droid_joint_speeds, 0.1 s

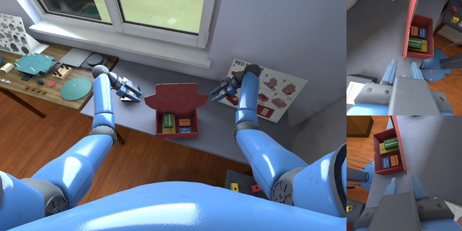R joints 19 36 66 40 -112 -94, 607 -258 205, -2 63 -78, 100 -3 -5, 41. L joints 10 35 68 41 -110 -90, 616 173 210, -6 -64 -77, -100 5 3, 40. Torso joints 717. Base. Head -2 59. Camera 98 -3 867, 51 -2 -86, -4 -100 0

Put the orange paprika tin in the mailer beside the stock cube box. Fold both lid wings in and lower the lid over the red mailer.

[0.00, 0.09, -0.13, 0.05, -0.03, -0.17, 0.56, 0.00, -0.01, 0.02, 0.00, -0.01, 0.01, 0.58, 0.000, 0.000, 0.000, 0.00, 0.00, 0.00]
